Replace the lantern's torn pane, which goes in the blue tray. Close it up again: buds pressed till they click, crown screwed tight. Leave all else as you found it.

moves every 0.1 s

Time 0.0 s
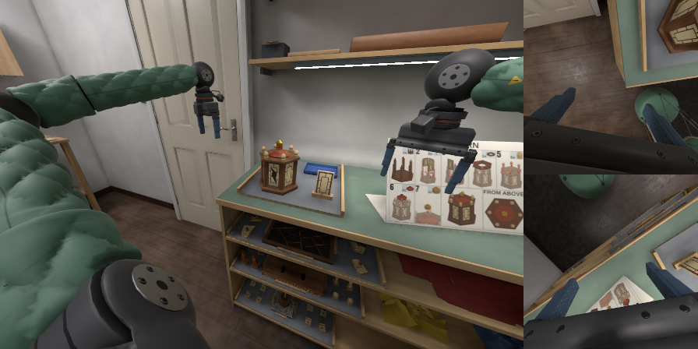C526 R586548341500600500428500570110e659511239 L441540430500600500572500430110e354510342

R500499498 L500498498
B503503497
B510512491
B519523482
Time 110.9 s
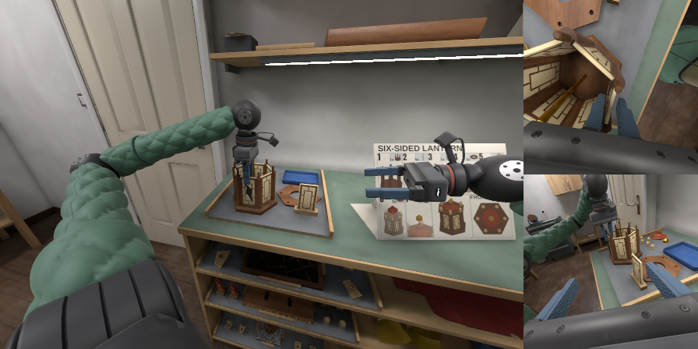C526 R561549345413526542544500590110e674565219 L484569382499600500478500402020e366554370

hold
hold
hold
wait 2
L500493498
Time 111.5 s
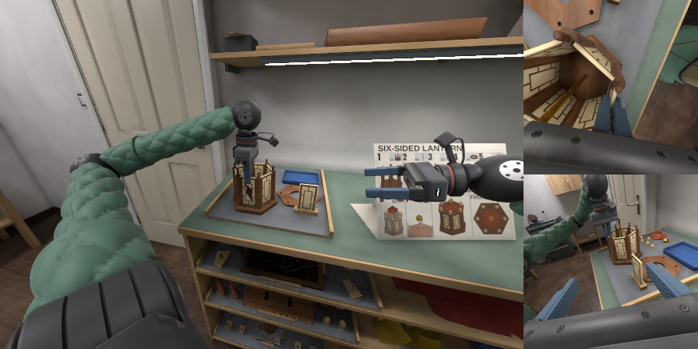C526 R561549345413526542544500590110e674565219 L484569382499600500478500402005e366554370

L500486498
L500475498
L500465498
L500458499
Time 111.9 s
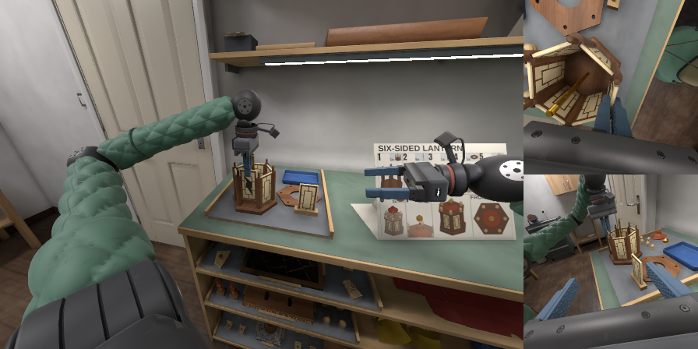C526 R561549345413526542544500590110e674565219 L484560382499600500478500402005e367547370

L500455499e506468501
L499453498e506466499
L500453498e505465498
L500452499
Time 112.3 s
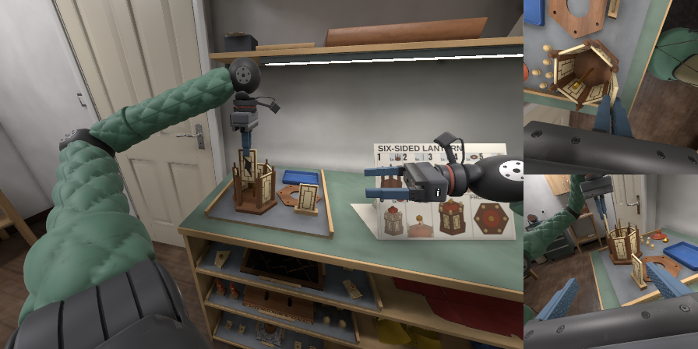C526 R561549345413526542544500590110e674565219 L484542382499600500478500402005e369534369

L500453499499499499500
L502455499496494497500
L505459500492489495500
L508467503489486493500
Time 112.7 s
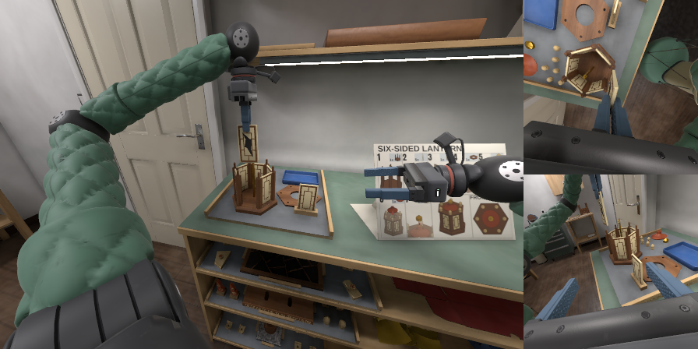C526 R561550345413526542544500590110e674565219 L485524382503600494486495401005e371521367

L510476507488485493500
L512486511489485493500
L515493513489485493500
L517500515489485492500
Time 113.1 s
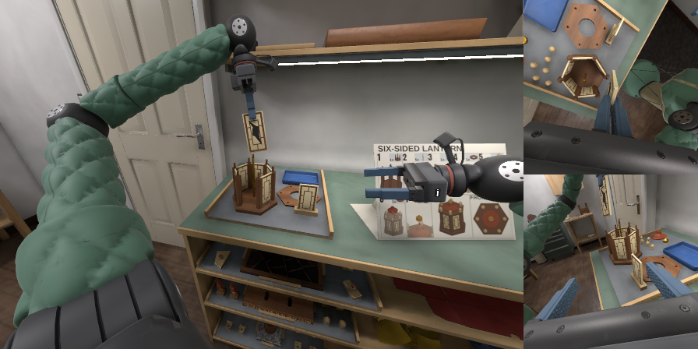C526 R561550345413526542544500590110e674565219 L490517387516597480506478403005e372518367

L518505517489485492500
L519510519489485493500e506508508
L521514521489485493500
L522519523489485493500
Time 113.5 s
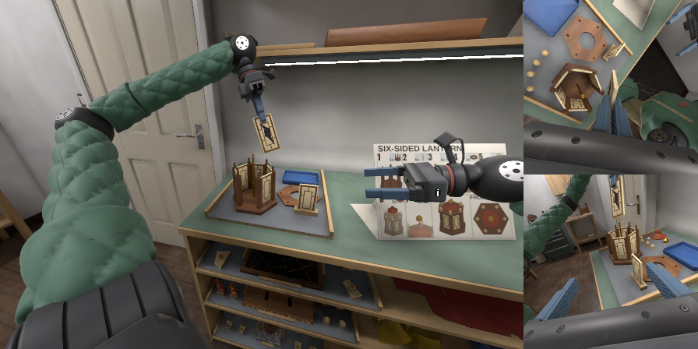C526 R561550345413526542544500590110e674565219 L498521395531590469523462410005e373521369

L523523524489485492500
L524526525489485492500
L525529526489485492500
L525531527489485493500
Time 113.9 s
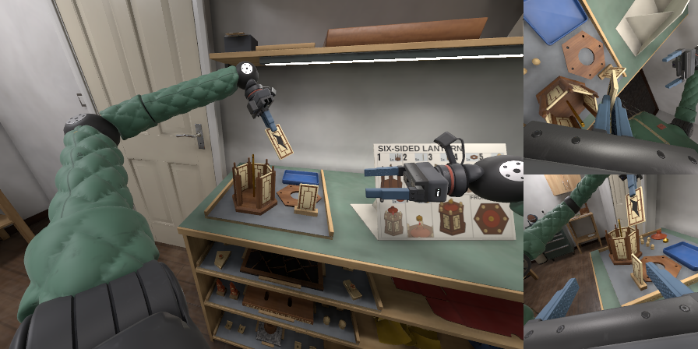C526 R561549345413526542544500590110e674565219 L508532406548580464536445425005e374526371

L526534529489485493500
L526535529489485493500
L525535529489484492500
L525535530489484492500
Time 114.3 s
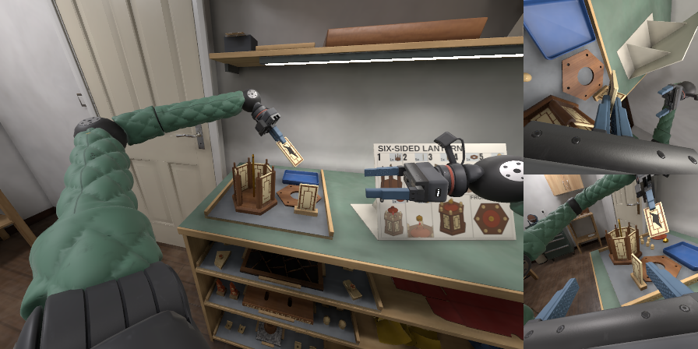C526 R561550345413526542544500590110e674565219 L519547419563568463544430444005e377529374

L525536530489484492500
L525535529490485493500
L524536529490485493500
L524536529489485493500
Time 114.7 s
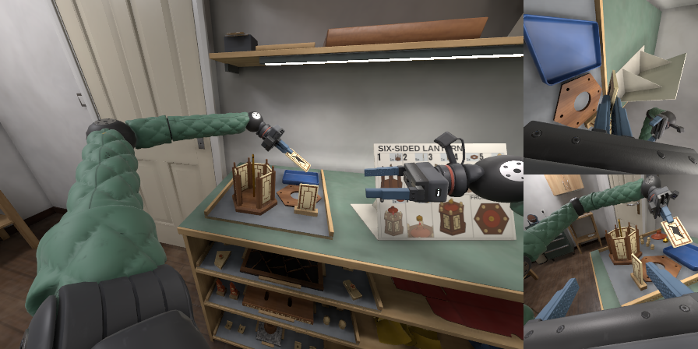C526 R560549345413526542544500590110e674565218 L529563432577556468546418466005e382530378

L523536527489485493500
L518531522491487494500
L513526516493489495500e513514511
L508518510495491496500e508515508
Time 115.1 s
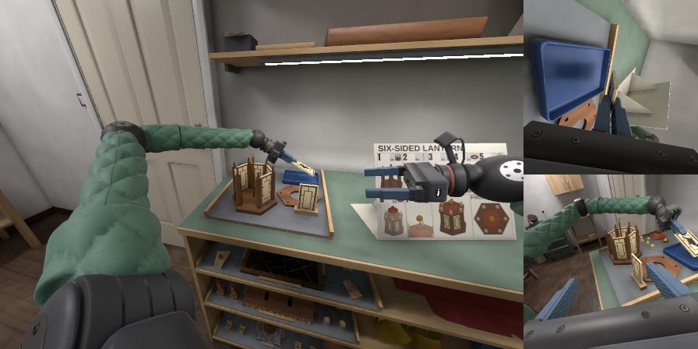C526 R560549345413526542544500590110e674565218 L537577443586545476543411486005e387533382

L503508504e507509506
L501500499e506502504
Le507499504
hold
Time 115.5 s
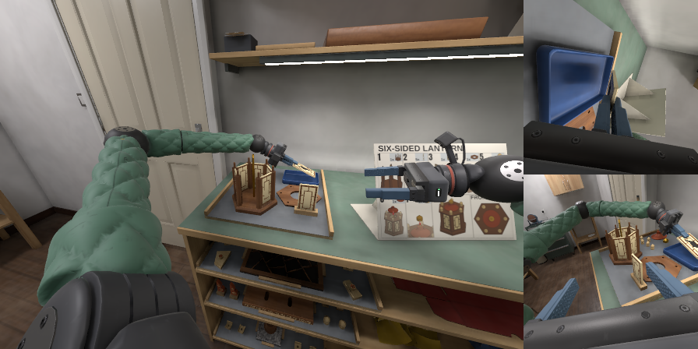C526 R560549345413526542544500590110e674565218 L538579444588543479542410490005e387536382

hold
L498505499500500499500
L497512499499500499500
L497515498e506509505
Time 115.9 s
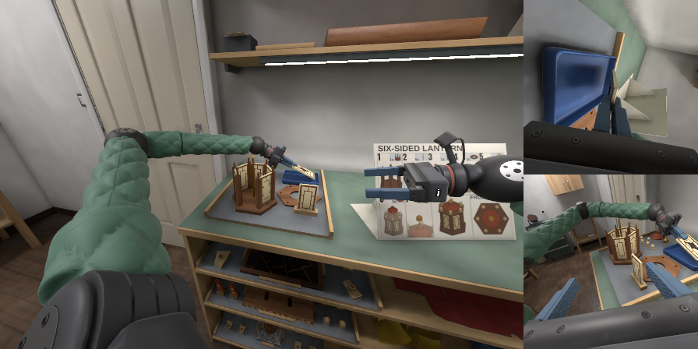C526 R560549345413526542544500590110e674565219 L537582444588542479541409490005e386537383

L499513498e506509505
L499510498
L500505498500500500540
L500501498500500500540
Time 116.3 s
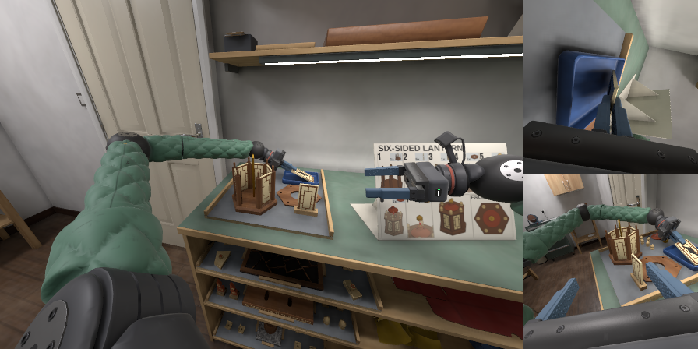C526 R560549345413526542544500590110e674565218 L537587444588542479541409491011e386540383

L500499498500500500535
L499498499
hold
hold
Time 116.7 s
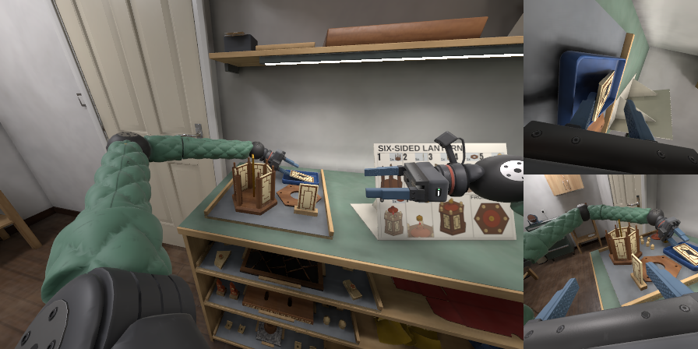C526 R560549345413526542544500590110e674565218 L537587444588542479541409491046e386540383

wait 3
L495495499
L490493501
L487492501
L488492501
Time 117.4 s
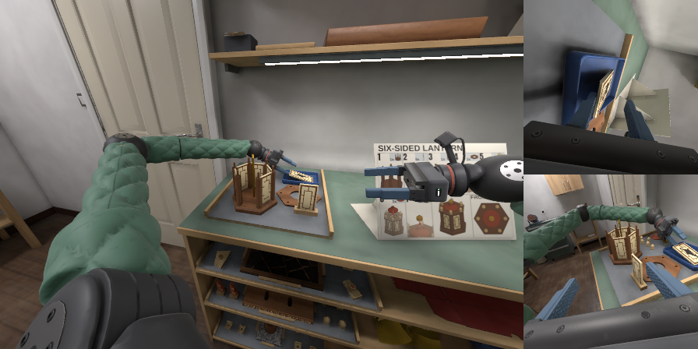C526 R560549345413526542544500590110e674565218 L534586445588542479541409491046e384542382

L489492501
L489491501501501501500
L492488495505506503500
L498483487509512505500
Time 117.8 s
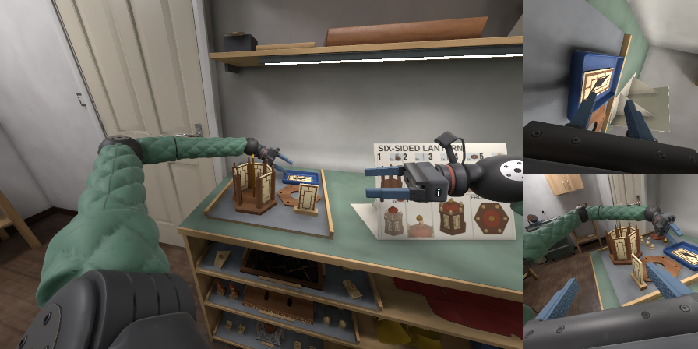C526 R560549345413526542544500590110e674565218 L529583445587544477542410487046e382542380

L501483481511515506500
L502486478512515507500
L501488475512515507500
L502489473512515507474
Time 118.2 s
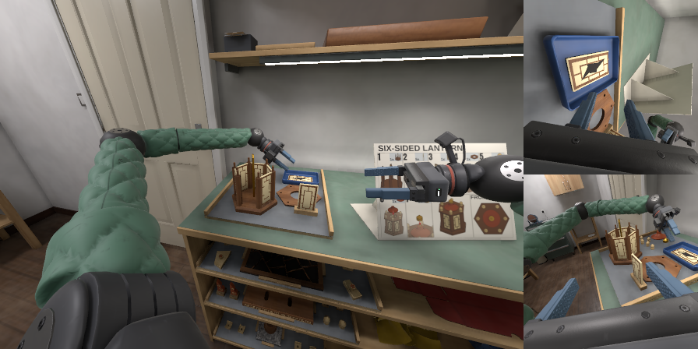C526 R560549345413526542544500590110e674565218 L530578437576556468545418464046e384537381

L501491473511515507500
L502491473511515507500
L502492473511515507500
L501492473512515507500
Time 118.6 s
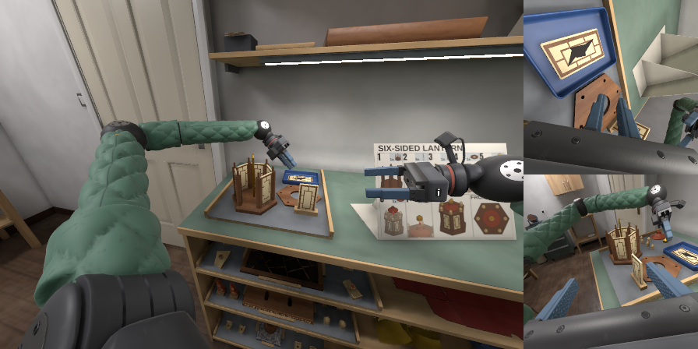C526 R560549345413526542544500590110e674565218 L531575426563569463542430442020e387531382

L501492472512515507500
L502492471512515507500
L502493472511515507500
L502493472511515508500e516483504
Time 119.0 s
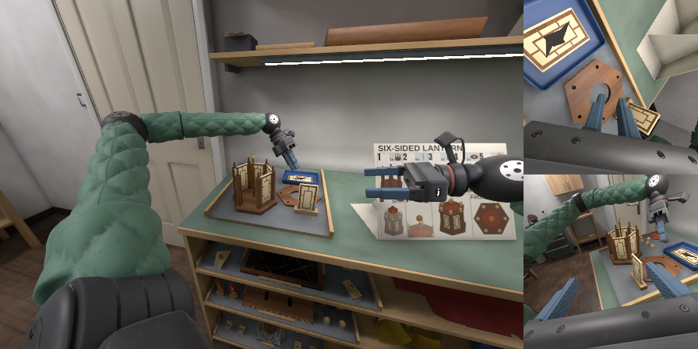C526 R560549345413526542544500590110e674565219 L532572415547580464534446423020e390524382

L502494472511515507500e517483504
L502493472511515507500
L502493471512515507500
L502493471512514507500
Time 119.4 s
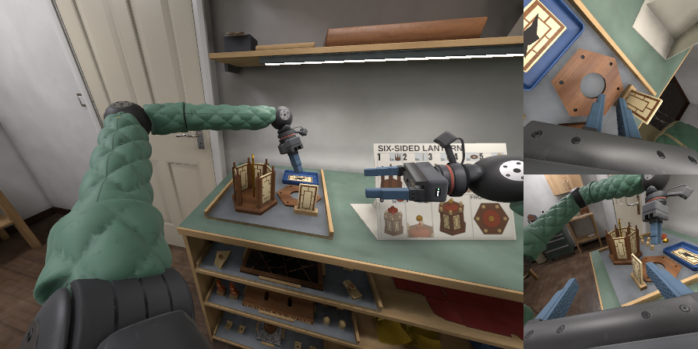C526 R560549345413526542544500590110e674565219 L533570404531590470521462410020e395517382

L502494471512515507500
L502493473511515507500
L502494472511515507500
L502493472511515507500
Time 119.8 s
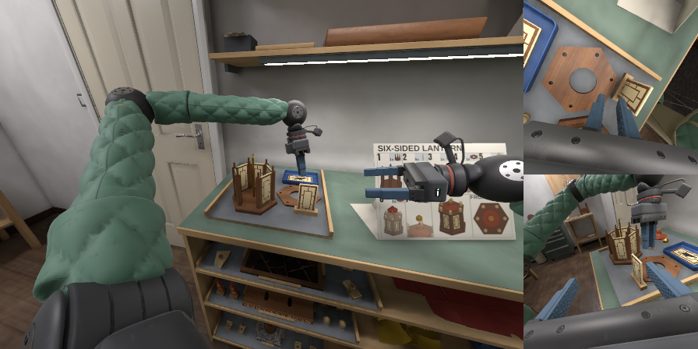C526 R560549345413526542544500590110e674565219 L534569393517597480503479402020e400508381

L502493472511515507500
L503493472511514507500
L503494472512515507500
L503494474511514506500e523479498
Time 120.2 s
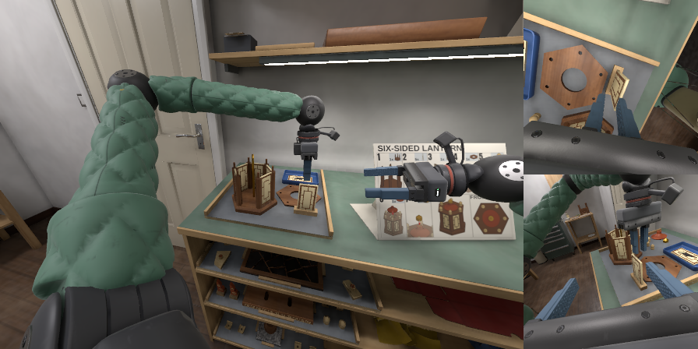C526 R560549345413526542544500590110e674565219 L535567382504600494483495402020e407497379

L502495483507509504500e516489501
Le510496502
hold
hold
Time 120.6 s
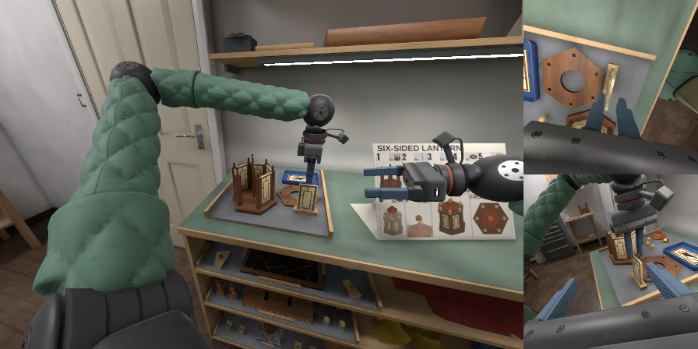C526 R560549345413526542544500590110e674565219 L535566378500600500475500403020e410494379

L500506498500499500500
L501514498
L501518500500499500500
L501516501
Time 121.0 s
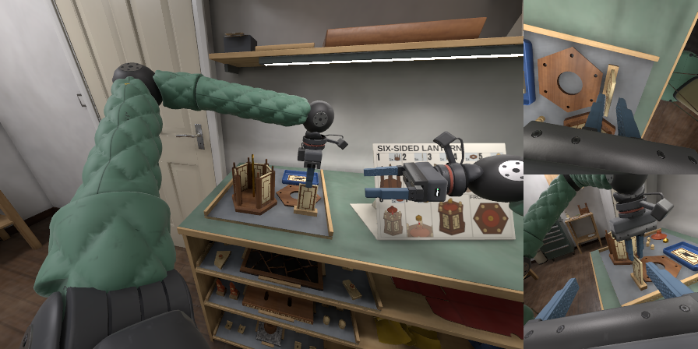C526 R560549345413526542544500590110e674565219 L536571378500600500476500403020e411495380

L500512500499499499500
L499507498
L499502498
hold
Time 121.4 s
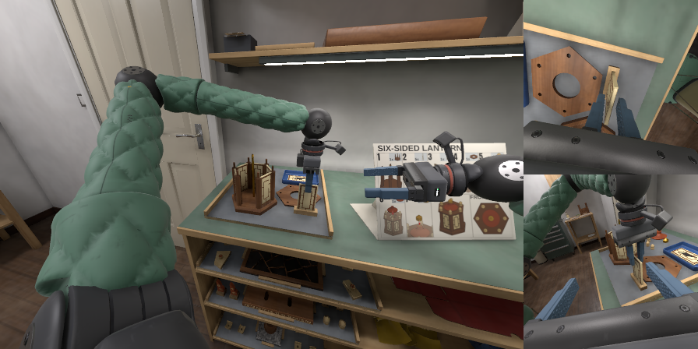C526 R560549345413526542544500590110e674565219 L536575378501600499477499403020e411496381

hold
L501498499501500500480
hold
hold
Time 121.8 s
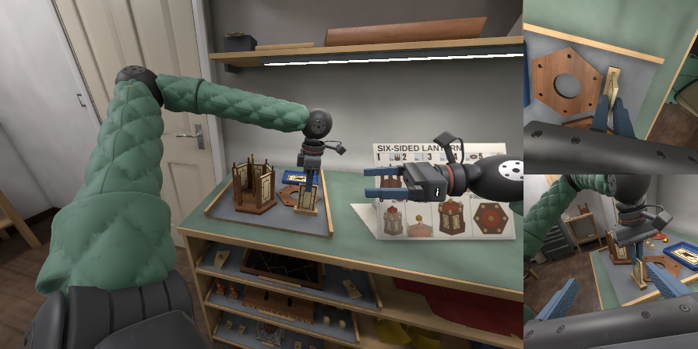C526 R560549345413526542544500590110e674565219 L536575379500600500477500403005e411496381

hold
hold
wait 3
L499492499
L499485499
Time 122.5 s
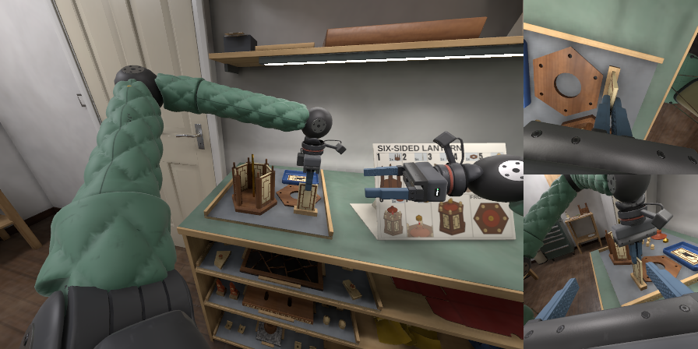C526 R560549345413526542544500590110e674565219 L536573379501600500477500403005e411496380

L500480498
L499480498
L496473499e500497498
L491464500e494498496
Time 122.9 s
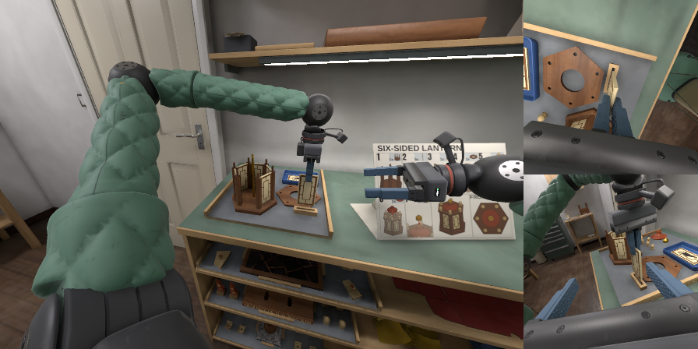C526 R560549345413526542544500590110e674565219 L534564379501600500477500403005e409494379

L482456500e486499493
L475452500500500501500e481500491
L472452500
L471453501
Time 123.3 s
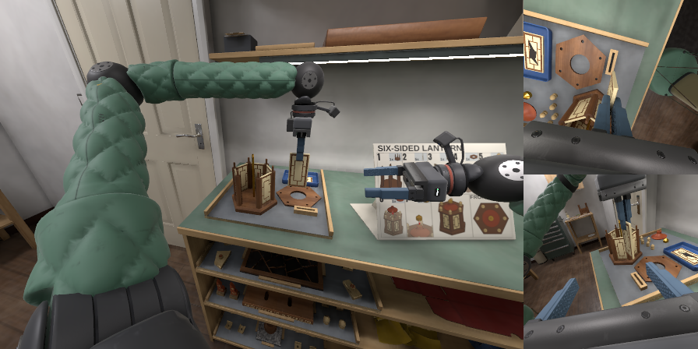C526 R560549345413526542544500590110e674565219 L525545379500600500477500403005e399495374

L469453501
L467454501
L466456501e482508493
L465455501e482509494
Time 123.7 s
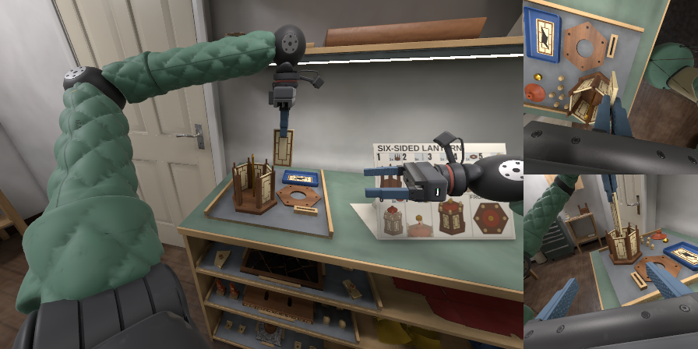C526 R560549345413526542544500590110e674565219 L511527380501600500477500403005e389498370

L464458501e484508494
L462461501e483510494
L457472501e480519496
L455485502e478528498
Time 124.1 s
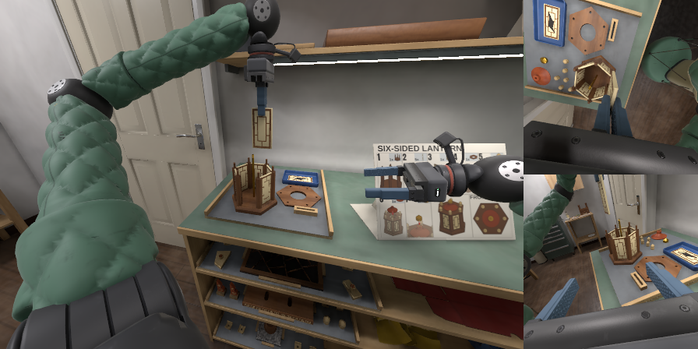C526 R560549345413526542544500590110e674565219 L494513381501600500477500403005e379505367

L463512502e477529496
L473535501e477527493
L486546499e481519492
L494543498e486510492
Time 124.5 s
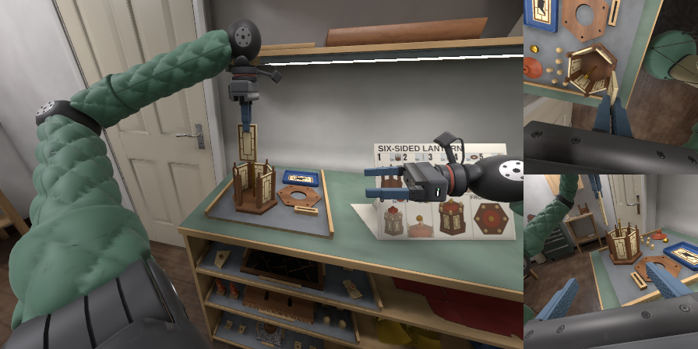C526 R561549345413526542544500590110e675565219 L485528382500600500477500403005e369517364

L499526498e495501495
L500508498
hold
hold
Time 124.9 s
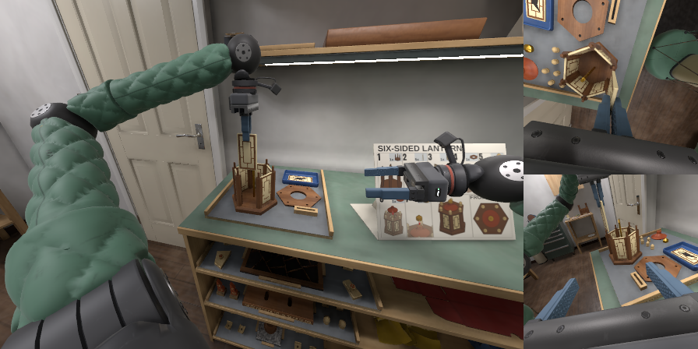C526 R561549345413526542544500590110e674565219 L485532382500600500477500403005e367518362

L499502499e501496499
L500506499500499500500e500495498
L500508498e500495498
L500507498e500496498
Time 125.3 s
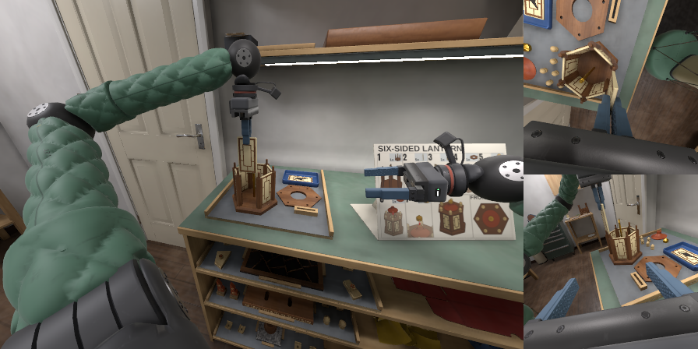C526 R561549345413526542544500590110e674565219 L485536382500600500478500402005e366518361

L500507498e500499500
L500508498e501503502
L500509499e501505504
L499509499e501505503
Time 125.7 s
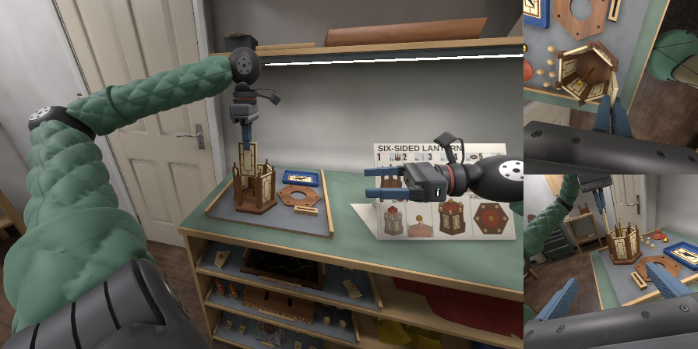C526 R561549345413526542544500590110e674565219 L485540382500600500478500402005e366520362

L499505498
L500501498
hold
hold
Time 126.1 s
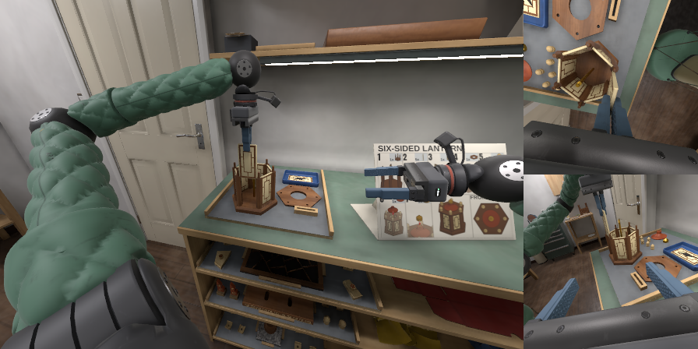C526 R561549345413526542544500590110e674565219 L485541382500600500478500402005e365521362

L500512498
L499525499
L499532499
L499532498
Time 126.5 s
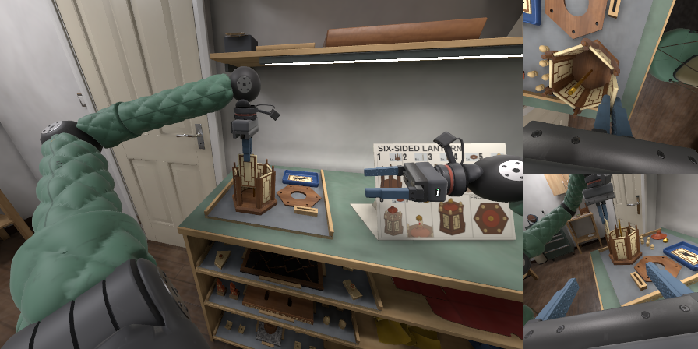C526 R561549345413526542544500590110e674565219 L485551382500600500478500402005e365529364

L500532498
L500532498
L500531498
L499528498
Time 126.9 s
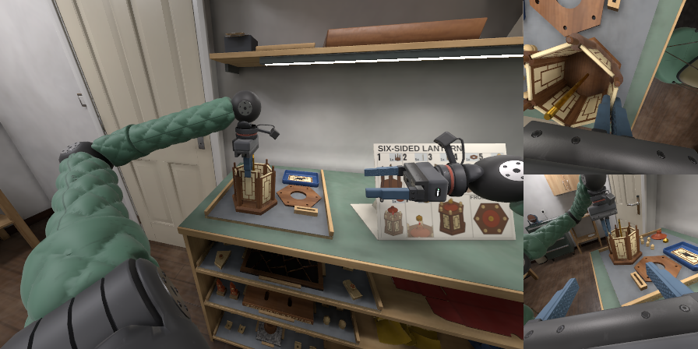C526 R561549345413526542544500590110e674565219 L485565382500600500478500402005e365544368

L499519498
L499510498
hold
hold
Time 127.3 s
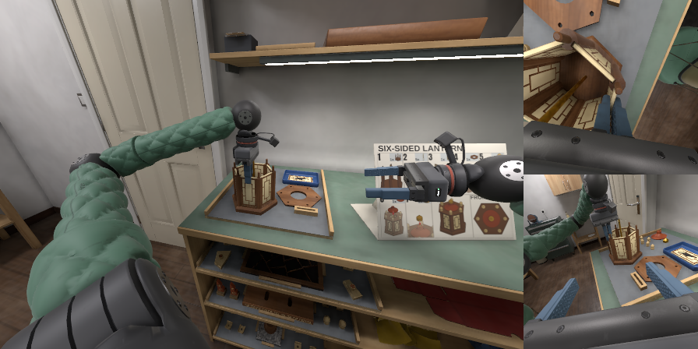C526 R561549345413526542544500590110e674565219 L485569382500600500478500402005e366554369

hold
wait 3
L499499499
hold
hold
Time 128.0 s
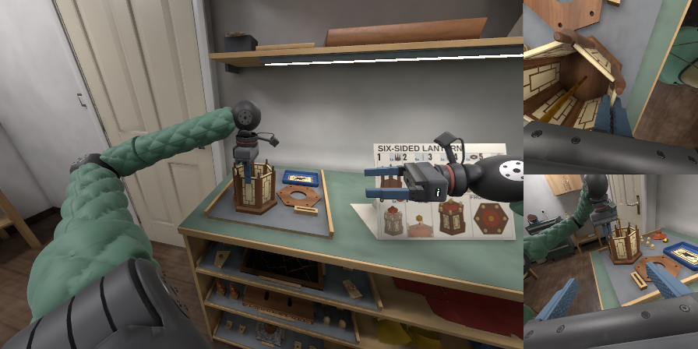C526 R561549345413526542544500590110e674565219 L485569382500600500478500402005e366554370

hold
L499499498500500500515
hold
hold
hold
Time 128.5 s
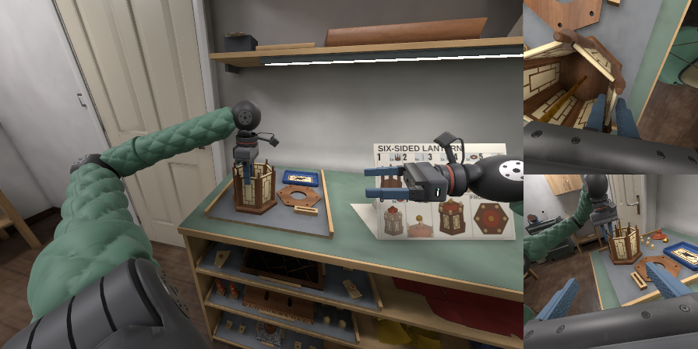C526 R561549345413526542544500590110e674565219 L485569382500600500478500402020e366555370

hold
L499498499
hold
hold
hold
